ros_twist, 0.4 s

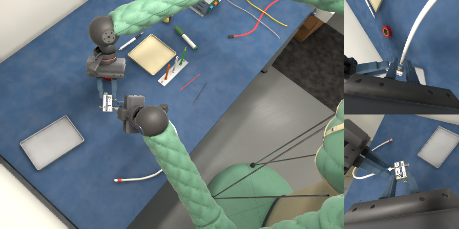R 780 229 172, -33 40 -85, 85 52 -8, 29. L 723 236 152, 63 -19 -75, -46 69 -56, 22. Camera 457 593 1112, 11 -41 -90, -83 -54 14

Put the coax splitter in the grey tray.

right_twist: {linear: {x: -0.001, y: -0.002, z: 0.001}, angular: {x: -0.02, y: -0.01, z: 0.00}}
right_gripper: {position: 0.000}
left_twist: {linear: {x: 0.000, y: 0.000, z: 0.002}, angular: {x: 0.02, y: 0.00, z: 0.01}}
left_gripper: {position: 0.000}
